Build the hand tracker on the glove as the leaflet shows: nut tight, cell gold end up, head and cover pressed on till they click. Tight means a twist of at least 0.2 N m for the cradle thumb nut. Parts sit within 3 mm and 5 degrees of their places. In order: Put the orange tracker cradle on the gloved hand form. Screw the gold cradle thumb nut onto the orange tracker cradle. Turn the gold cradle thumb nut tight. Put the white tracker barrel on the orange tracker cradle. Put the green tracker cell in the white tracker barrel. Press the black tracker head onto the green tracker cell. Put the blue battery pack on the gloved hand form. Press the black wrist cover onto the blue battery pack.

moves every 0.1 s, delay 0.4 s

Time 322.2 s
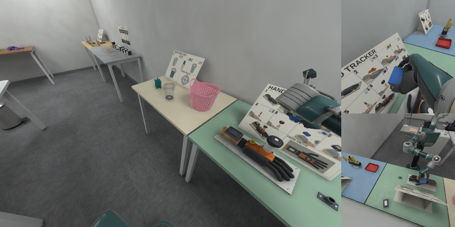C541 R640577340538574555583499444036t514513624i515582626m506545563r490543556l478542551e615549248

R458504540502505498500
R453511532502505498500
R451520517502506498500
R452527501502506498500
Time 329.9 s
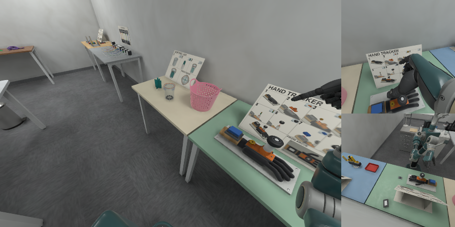C541 R622549330493580559599500512066t515491624i515602625m506544574r490540566l479539559e598584262

B515477500
B521468500
B526461500
B530455500
B533450500
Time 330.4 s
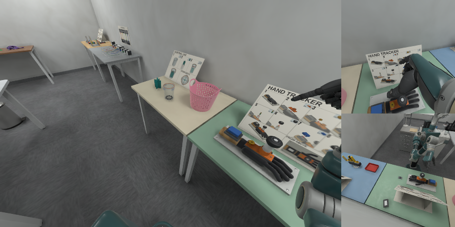C541 R623549330493580559599500512066t515491624i515602625m506544574r490540566l479539559e600585262

B536446500
B538444500
B539442500
R498499500 B538442500
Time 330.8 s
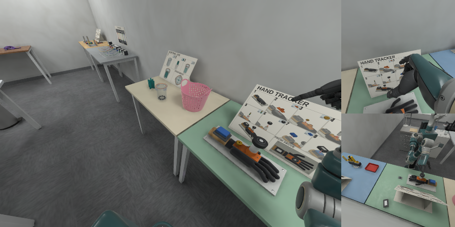C541 R623549330493580559599500512066t515491624i515602625m506544574r490540566l479539559e601585262

B537443500
B535447500
B533451500
B529457500
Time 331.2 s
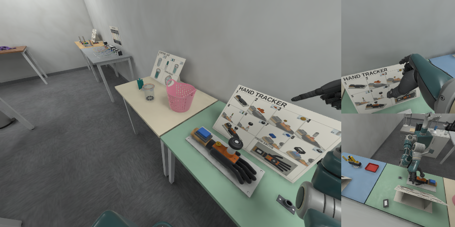C541 R623549330493580559599500512066t515491624i515602625m506544574r490540566l479539559e598585262

B525463501
B520471501
B514479500
B508487499
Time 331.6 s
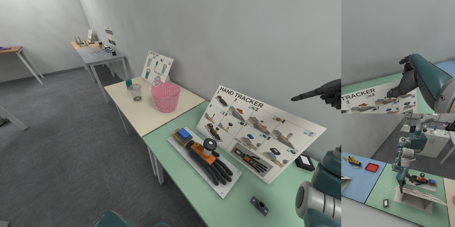C541 R622549330493580559599500512066t515491624i515602625m506544574r490540566l479539559e597585263

hold
hold
hold
hold
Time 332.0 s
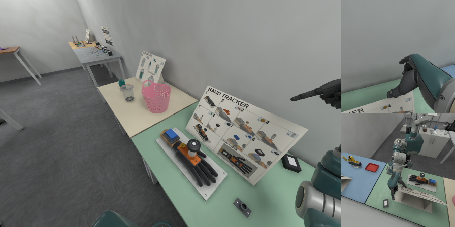C541 R622549330493580559599500512066t515491624i515602625m506544574r490540566l479539559e597584262

hold
hold
hold
hold
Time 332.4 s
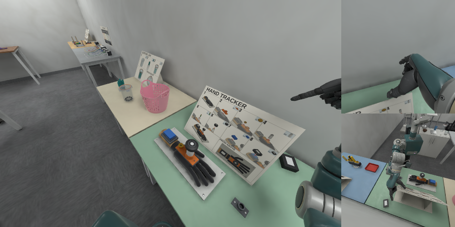C541 R622549330493580559599500512066t515491624i515602625m506544574r490540566l479539559e598584263

hold
hold
hold
hold
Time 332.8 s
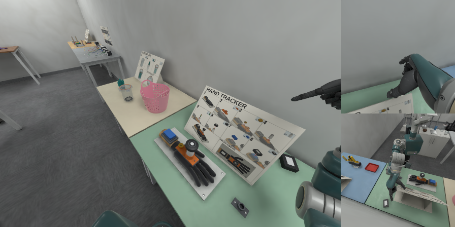C541 R623549330493580559599500512066t515491624i515602625m506544574r490540566l479539559e598585262

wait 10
R499504483499494500500
R501510467498488500500e516513471
R510520458497484499500e520520458
R518528461497483499500e521522449
R524538470496482499500e521521440
R527542478497481499500e518517439
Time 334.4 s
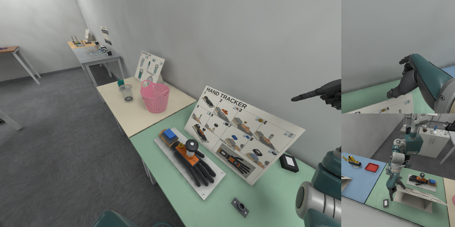C541 R622550328491581559599500515066t515491624i515602625m506544574r490540566l479539559e598585261

R528545485497481499500e509517450
R527546490497481498500
R526547495497482498500
R525548497498482498500
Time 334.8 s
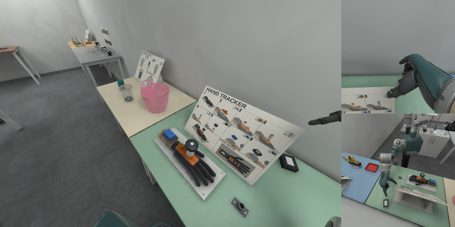C541 R630563312478584550592500540066t515491624i515602625m506544574r490540566l479539559e608595236

R524550499498482498500
R523550501498482497500
R520551504498482497500
R518551506498483497500
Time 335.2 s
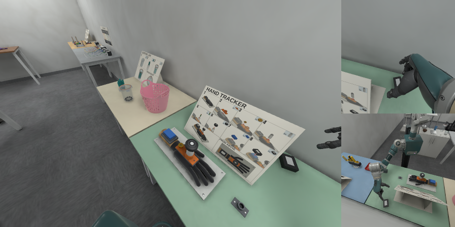C541 R641581309468586540578501562066t515491624i515602625m506544574r490540566l479539559e608601224

R515548507499484496500
R512542506499485496500
R506534505499489497500
R501525504500493498500
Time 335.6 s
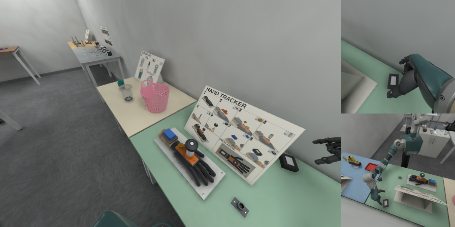C541 R650602309461588528560501580066t515491624i515602625m506544574r490540566l479539559e607602223

R498514503500497499500
R497506501
R498500500
hold
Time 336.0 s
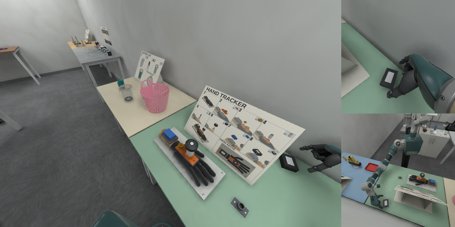C541 R654617311460590520545500589066t515491624i515602625m506544574r490540566l479539559e607601226

hold
hold
hold
hold
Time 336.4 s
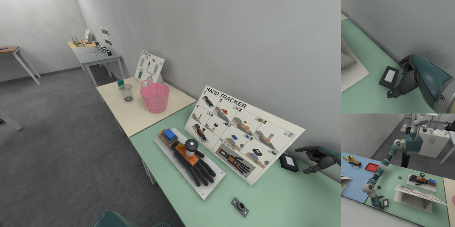C541 R654622311460590519542500591066t515491624i515602625m506544574r490540566l479539559e607602227

hold
R496506503t500503501i500497501
R493513507
R490519508
R491517507t500503500i500497500
R492515504t500504500i500496500
R494510502t499504500i500496500
R496506501t499504500i500496500
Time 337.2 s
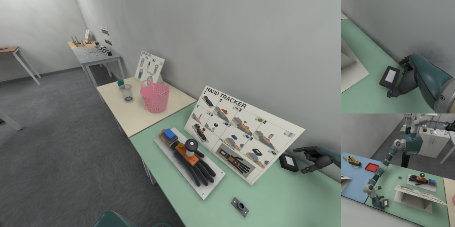C541 R652625313460590519542500591063t515494624i515599626m506544574r490540566l479539559e605603228

R496503501t500504500i500496500
Rt500504500i500496500
R498500500t500504500i500497500
Rt500504500i500496500
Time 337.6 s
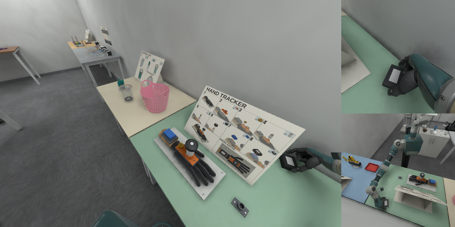C541 R650631315460590519542500591056t515498625i515595626m506544574r490540566l479539559e603605228

Rt500504500
Rt500502500i500498500
Rt500510500i500490500m500500498r500501498l500500499
Rt501518500i501482500m500500497r500500497l500500497
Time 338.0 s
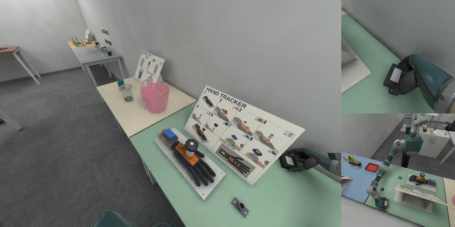C541 R650631315460590519542500591049t515503625i515590626m506544574r490540566l479539559e603606228

Rt501521499i501480499m500500497
Rt501522499i501479499m500500497r500500497
R499495494500498500500m500500497r500500497l501501498
R500487486500494500500i502479499m500500497r500500497l501501498
R500480477500488500500m500500497r500500497l501501498
R500476472500483500500m500500497r500500497l500500498
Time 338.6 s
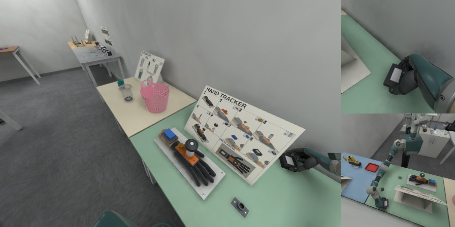C541 R650631315460590519542500591046t515505625i515588626m506544571r490540564l479539557e603606228

R497475469500480500500
R494473467500480500500m500500497r500501497l500500498
R489470465500480500500
R484466464500479500500
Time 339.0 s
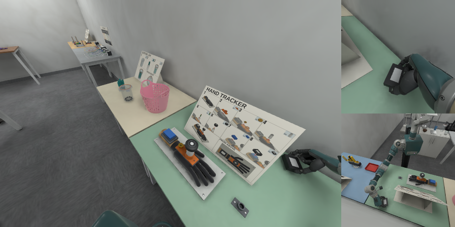C541 R650626309458590514532500595046t515505625i515588626m506544567r490540560l479540554e606603225

R477462466499479500500m500501498r499501499l500501499e509487486
R469460471499481500500e512483478
R462460478499482501500e513479472
R456462485499484501500t502521499r500502499e513478473
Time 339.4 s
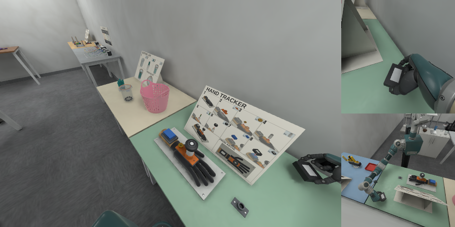C541 R648617297457590504509500600046t515505625i515588626m506544564r491541557l479540552e609599221

R451464493500486501500e512477479
R448467501500487501500e511476485
R446470508500488501500e508480496
R445474513499490501500e504490510
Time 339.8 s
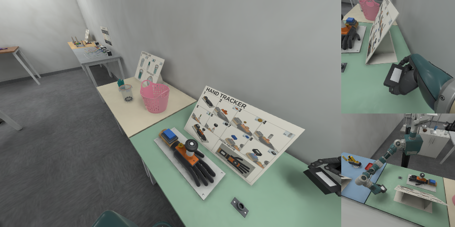C541 R637602285458590492482500598046t515505625i515588626m506545563r490542556l478541551e614593213

R444477517500492501500
R444479520500492501500
R445482523500493501500
R446484525500494501500
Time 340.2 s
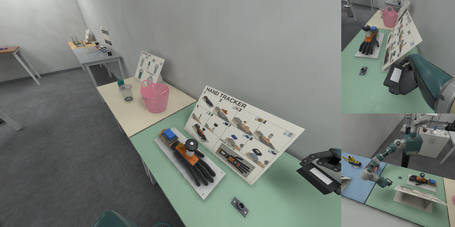C541 R615588285460590483462501592046t515505625i515588626m506545563r490543556l478541551e618583208

R446487526500495501500
R446489527500495500500
R447491529500495500500
R447493530500496500500
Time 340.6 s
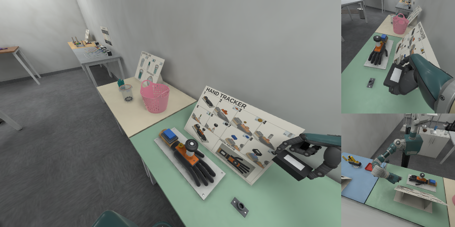C541 R596581292462590479453501588046t515505625i515588626m506545563r490543556l478541551e618584217

R448495530501497500500
R448498530501497500500
R448500531501497500500
R448502532500497500500
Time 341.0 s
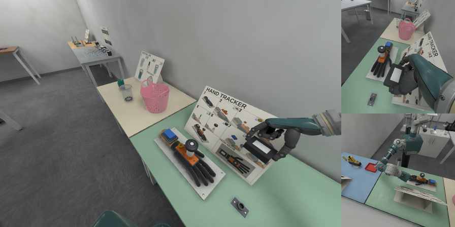C541 R573576305463590475446501584046t515505625i515588626m506545563r490543556l478541551e613585238

R449505532
R449508532500499500500
R450511531501498500500
R450514531
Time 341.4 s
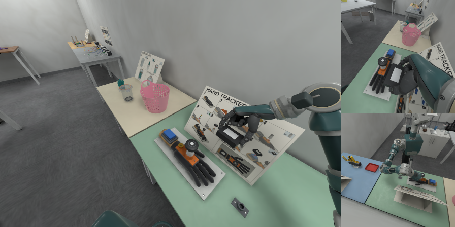C541 R552576317464590474442501582046t515505625i515588626m506545563r490543556l478541551e604584254

R452518530501499500500
R453522528
R455528526501499500500
R457534523
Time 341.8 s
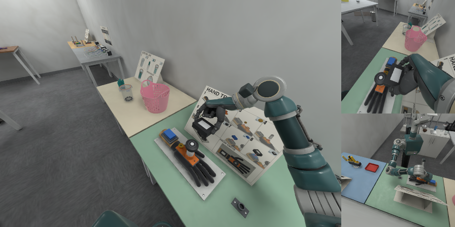C541 R533579330465590472440501580046t515505625i515588626m506545563r490543556l478541551e593584268

R463540519
R471543513500500501500
R481540507
R490533502501500500500
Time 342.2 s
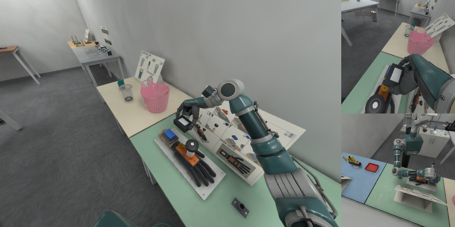C541 R517587340466590472439501579046t515505625i515588626m506545563r490543556l478541551e584585274

R496522499
R499513499
R500506499
hold
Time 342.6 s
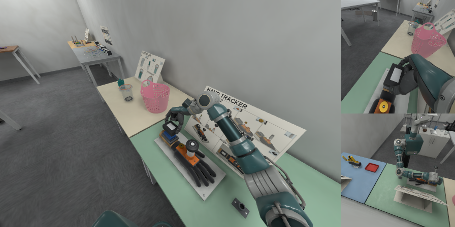C541 R504605346465589471438501578046t515505625i515588626m506545563r490543556l478541551e574593276

R499501499
hold
hold
hold
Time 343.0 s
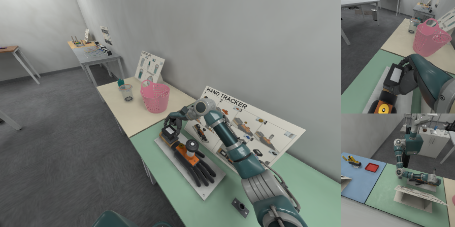C541 R504610346466590472438500578046t515505625i515588626m506545563r490543556l478541551e574595274

R499501500
R499503500
R499505500501499500500
R499506500
R499506499
R499505499
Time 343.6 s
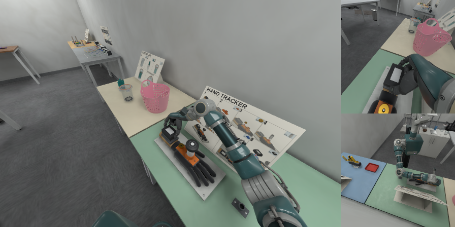C541 R503611346466590472438500578046t515505625i515588626m506545563r490543556l478541551e573595274

R499504499
R499503500
R499503500
R499503500
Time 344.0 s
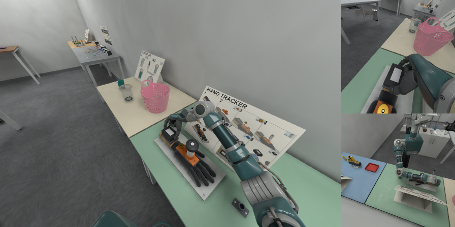C541 R503613346466590473437500578046t515505625i515588626m506545563r490543556l478541551e573596274

R499504499
R499499499
R499499499
hold
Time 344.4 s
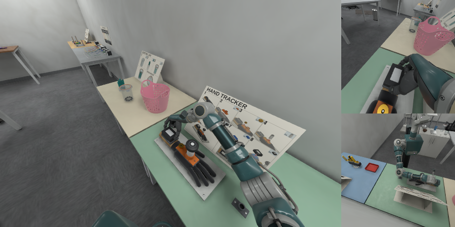C541 R503614346466590473437500578046t516505625i516588626m506545563r490543556l478541551e573597274

hold
hold
hold
Rt503532496i502469496m500500501
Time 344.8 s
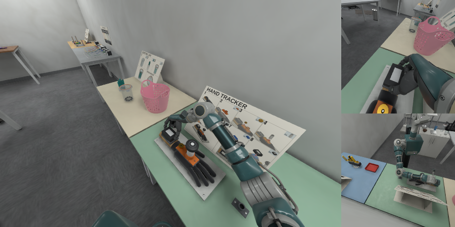C541 R503614346466590473437500578046t516505625i516588626m506545563r490543556l478541551e573597274

Rt504546490i504455489
Rt504547489i504454489
R499502500t503547489i504454488
R499504500i504453488m500500499
R498506500
R498508500
R498510499
R498512499
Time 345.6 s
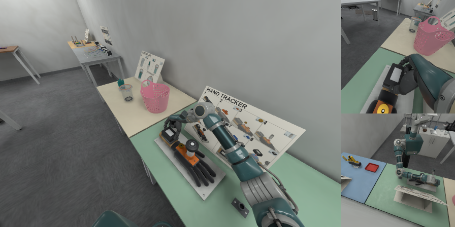C541 R503614346466590473437499578045t516506625i516588626m506545563r490543556l478541551e573597274

R497513499
R497515499
R497517498
R497517498
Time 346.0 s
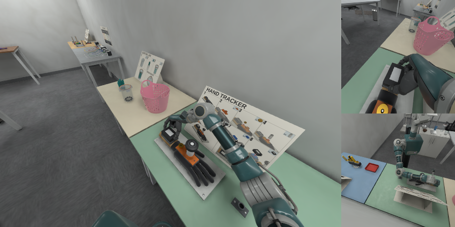C541 R504615347465590473437499578045t518506625i519588626m506545563r490543556l478541551e573597274

hold
R498500500500500500500
hold
R498501500
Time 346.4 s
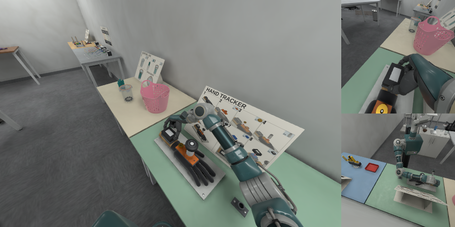C541 R503615348465590473437499578046t519505624i519586626m506545563r490543556l478541551e572597275

hold
hold
hold
R498503500t500528497i499474497
Rt500503500i500497500
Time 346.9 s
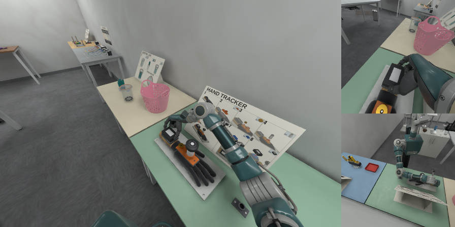C541 R504615347465590473437499578046t518504624i519586626m506545563r490543556l478541551e572597274

Rt500499500i500501500
R499502500t500499500i501502500
R499501500t500499500i501502500
R500497500t500499500i501503500
R501488501t499495500i499507500m500499504r500499502l500499502
R504476503t497493500i497508500m500498507r500498506l500499503
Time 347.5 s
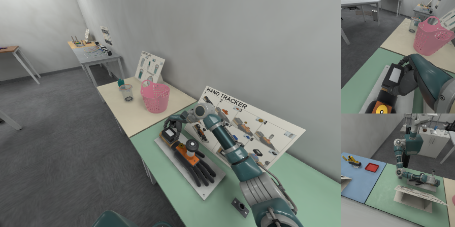C541 R504615347465590473437499578050t518501624i518587626m506545563r490543556l478541551e573597274

R506463505t497496500m500499509r500499504
R508455506t498500500r500497504l501499505
R508451506i499501500m500501505r500498504e505469514
R509451506l500500503e510462513
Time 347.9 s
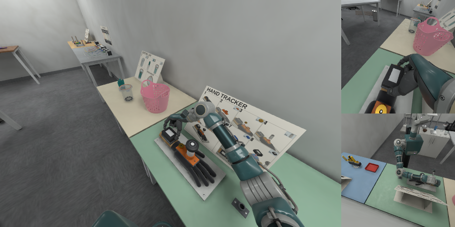C541 R504611348465590473437499578058t517496624i518595626m506543566r490542558l478541553e573595275

R508454506i499500500l500500502e509461512
R508460506r500500502
R506469504
R504478503r500501501l500499501
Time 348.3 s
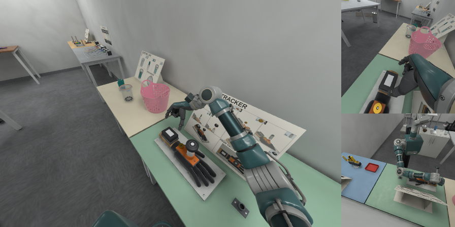C541 R507594350465590473437499578060t515496624i516598626m506544573r490539563l479540557e574587278

R502488501r500501501
hold
hold
hold
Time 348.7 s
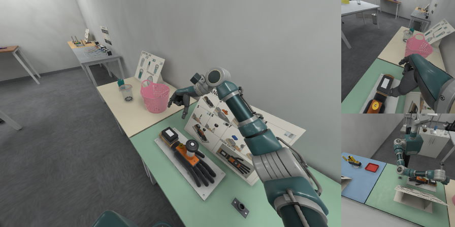C541 R511580352465590473437499578060t515496624i515597626m506544574r490539565l479540559e577575282

hold
hold
R500501499
hold
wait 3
